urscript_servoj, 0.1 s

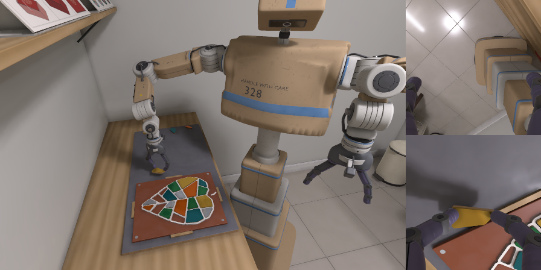R joints 70 66 -100 104 -64 -14 26, 295 -423 65, 0 0 -100, -16 99 0, 39, tips 0 -26 146, 0 29 147. L joints 119 40 -110 125 -76 17 -97, 324 260 284, 0 0 -100, 0 -100 0, 126, tips 0 75 146, 0 -74 147. Torso joints 624. Base. Camera 868 157 753, -72 -42 -55, -49 87 -3
servoj([1.2201, 1.1498, -1.7487, 1.8096, -1.1107, -0.2515, 0.4514]) # right
rq_move(176) # right
set_thumb([0.000, -0.026, 0.146]) # right
set_index([0.000, 0.029, 0.147]) # right
servoj([2.0726, 0.6914, -1.9232, 2.1774, -1.3339, 0.2960, -1.6858]) # left
rq_move(0) # left
set_thumb([0.000, 0.075, 0.146]) # left
set_index([0.000, -0.074, 0.147]) # left
set_torso([0.624])
set_base([0.000, 0.000, 0.0000])

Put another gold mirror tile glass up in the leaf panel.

servoj([1.2612, 0.9612, -1.7286, 1.6742, -1.1725, -0.2147, 0.6608]) # right
rq_move(206) # right
set_thumb([0.000, -0.016, 0.143]) # right
set_index([0.000, 0.012, 0.141]) # right
servoj([2.0740, 0.6924, -1.9222, 2.1789, -1.3342, 0.2979, -1.6851]) # left
set_base([0.000, 0.000, -0.0001])
